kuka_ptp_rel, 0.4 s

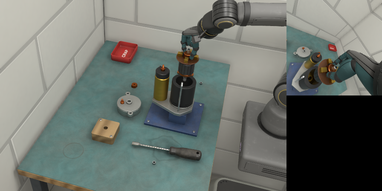R joints 18 -17 32 108 -24 68 64, 407 41 273, 0 0 -100, 71 -70 0, 11, tips 13 23 104, 13 56 105, 5 38 53. Torso joints 465. Base. Camera 320 977 901, 18 -73 -66, -96 -27 4

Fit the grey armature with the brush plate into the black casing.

PTP_REL {A1 0.01, A2 -0.31, A3 0.68, A4 5.95, A5 -0.92, A6 -4.98, A7 3.12}
GRIP(0.0)
